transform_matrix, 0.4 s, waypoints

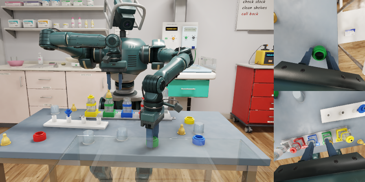R 362 1 166, 0 1 -100, 1 -100 -1, 39. L 606 174 20, -1 0 -100, 92 -38 -1, 44. Base. Camera 1267 150 354, -97 -5 -22, -5 100 1
right matrix: 1.000 0.006 0.003 0.362 0.006 -1.000 0.010 0.001 0.003 -0.010 -1.000 0.166; gripper: 0.039
left matrix: 0.383 0.924 -0.010 0.606 0.924 -0.383 0.003 0.174 -0.001 -0.010 -1.000 0.020; gripper: 0.044
base: 0.000 0.000 0.000

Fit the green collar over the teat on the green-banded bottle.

right matrix: 0.994 -0.108 0.004 0.433 -0.108 -0.994 0.005 -0.097 0.003 -0.006 -1.000 0.147
left matrix: -0.260 0.966 -0.003 0.538 0.966 0.260 0.001 0.124 0.002 -0.003 -1.000 0.068; gripper: 0.034
